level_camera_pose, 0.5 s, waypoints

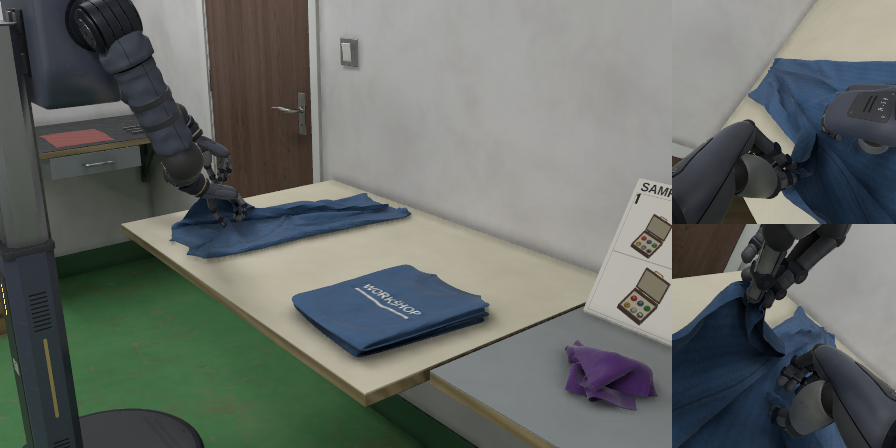R -312 660 1993, 20 97 13, 79 -24 57, 25, tips 15 27 124, 21 67 125, 4 67 126, -12 67 121, -28 69 109. L -353 572 2084, 2 100 1, -99 2 -13, 0, tips 15 -38 126, 22 -52 126, 3 -51 126, -13 -47 122, -28 -49 109. Base. Camera 1489, -1 32 95, 100 2 0
R422665748520597513579476557025t500500500i500500500m500500500r500500500l500500500 L412643771502600501401502487000t500500500i500500500m500500500r500500500l500500500 B500500500

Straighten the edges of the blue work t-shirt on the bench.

R422657746519597512579478557025 L412643771502600501401502487001t502476491i498513495m501505498r500499500
